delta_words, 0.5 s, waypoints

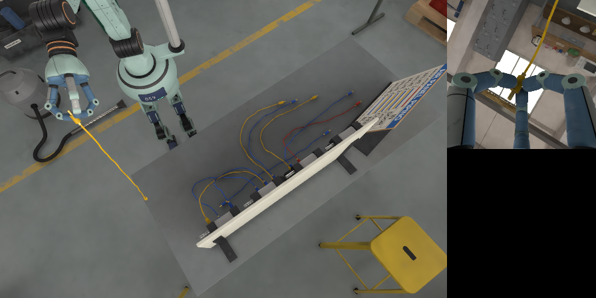R -396 531 297, 19 37 -91, 98 1 21, 9, tips 0 -15 132, 9 5 130, -10 7 133. Base. Camera 2083, -8 93 36, 100 8 0

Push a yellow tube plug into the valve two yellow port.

R right 0 close 9t500503499i500500500m503495497
